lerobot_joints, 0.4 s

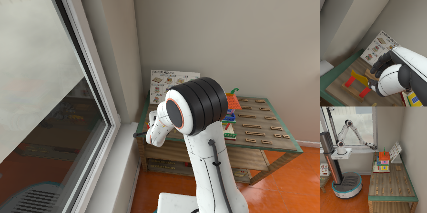R joints -34 29 129 51 -49 -3, 610 267 871, 40 3 -92, 91 10 40, 19, tips 23 64 174, 29 106 178, 6 102 178, -14 57 94, -30 55 85. Torso joints 545. Base. Camera 23 167 1615, 71 8 -70, 11 -99 0
{"j1.pos": -34.2, "j2.pos": 29.3, "j3.pos": 128.8, "j4.pos": 51.4, "j5.pos": -49.1, "j6.pos": -3.2, "grip.pos": 14, "thumb_x.pos": 23.1, "thumb_y.pos": 63.7, "thumb_z.pos": 173.7, "index_x.pos": 29.4, "index_y.pos": 105.7, "index_z.pos": 178.1, "middle_x.pos": 6.0, "middle_y.pos": 102.1, "middle_z.pos": 178.3, "ring_x.pos": -14.0, "ring_y.pos": 57.0, "ring_z.pos": 94.1, "little_x.pos": -30.4, "little_y.pos": 55.4, "little_z.pos": 85.0, "t1.pos": 544.7, "forward.pos": 0.0, "left.pos": 0.0, "turn_left.pos": 0.0}

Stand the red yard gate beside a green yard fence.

{"j1.pos": -35.7, "j2.pos": 30.3, "j3.pos": 127.0, "j4.pos": 53.5, "j5.pos": -48.1, "j6.pos": -4.4, "grip.pos": 14, "thumb_x.pos": 23.2, "thumb_y.pos": 63.9, "thumb_z.pos": 173.7, "index_x.pos": 29.4, "index_y.pos": 105.7, "index_z.pos": 178.1, "middle_x.pos": 6.0, "middle_y.pos": 102.0, "middle_z.pos": 178.3, "ring_x.pos": -14.0, "ring_y.pos": 57.0, "ring_z.pos": 94.1, "little_x.pos": -30.1, "little_y.pos": 55.4, "little_z.pos": 85.1, "t1.pos": 544.7, "forward.pos": -0.1, "left.pos": 0.2, "turn_left.pos": 0.0}
